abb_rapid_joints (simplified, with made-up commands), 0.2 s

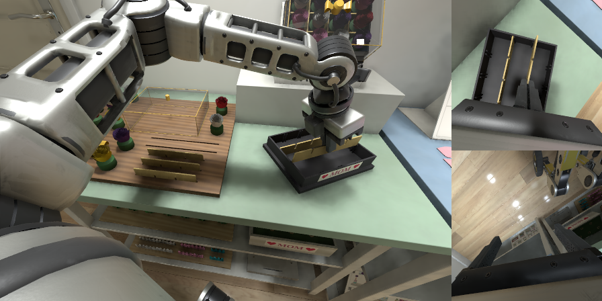R joints 133 105 -105 141 -75 115 -139, 221 -360 93, 0 0 -100, 0 100 0, 110. L joints 107 23 -105 94 -89 59 34, 514 12 66, 33 -26 -91, -62 -78 0, 2. Torso joints 227. Base. Head 32 42. Camera 110 44 346, 62 39 -68, 53 -85 0
T_ROB_R: MoveAbsJ [133.2,104.9,-105.4,140.9,-75.0,114.7,-139.3], v10, fine, tool0;
T_ROB_R: g_MoveTo 110.0;
T_ROB_L: MoveAbsJ [106.9,23.4,-105.4,94.5,-88.8,59.4,34.3], v10, fine, tool0;
T_ROB_L: g_MoveTo 2.2;
Set_torso [226.9];
Set_base [0.0,0.0,0.0];
Set_head [32.1,42.5];

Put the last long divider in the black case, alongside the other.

T_ROB_L: MoveAbsJ [106.3,23.3,-105.8,94.6,-89.6,58.9,34.6], v40, fine, tool0;
T_ROB_L: g_MoveTo 0.2;
